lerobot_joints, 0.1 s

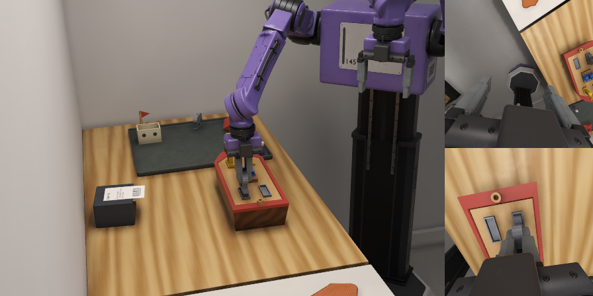R joints 117 -13 -8 66 33 -61 -26, 618 -187 957, 0 0 -100, 64 -77 0, 15. L joints 146 0 13 64 23 -100 42, 586 176 1246, 0 0 -100, 0 -100 0, 94. Torso joints 828. Base. Camera 1987 565 1739, -79 -47 -41, -49 87 -4
{"right_j1.pos": 117.3, "right_j2.pos": -13.0, "right_j3.pos": -7.9, "right_j4.pos": 66.2, "right_j5.pos": 33.0, "right_j6.pos": -61.1, "right_j7.pos": -26.0, "right_grip.pos": 16, "left_j1.pos": 145.9, "left_j2.pos": 0.1, "left_j3.pos": 13.1, "left_j4.pos": 63.8, "left_j5.pos": 23.2, "left_j6.pos": -99.6, "left_j7.pos": 42.4, "left_grip.pos": 100, "t1.pos": 827.8, "forward.pos": 0.0, "left.pos": 0.0, "turn_left.pos": 0.0}

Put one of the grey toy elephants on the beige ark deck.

{"right_j1.pos": 115.8, "right_j2.pos": -12.9, "right_j3.pos": -8.1, "right_j4.pos": 65.2, "right_j5.pos": 32.9, "right_j6.pos": -60.3, "right_j7.pos": -25.8, "right_grip.pos": 0, "left_j1.pos": 146.0, "left_j2.pos": 0.1, "left_j3.pos": 13.1, "left_j4.pos": 63.9, "left_j5.pos": 23.2, "left_j6.pos": -99.6, "left_j7.pos": 42.4, "left_grip.pos": 100, "t1.pos": 827.8, "forward.pos": 0.1, "left.pos": 0.1, "turn_left.pos": 0.0}
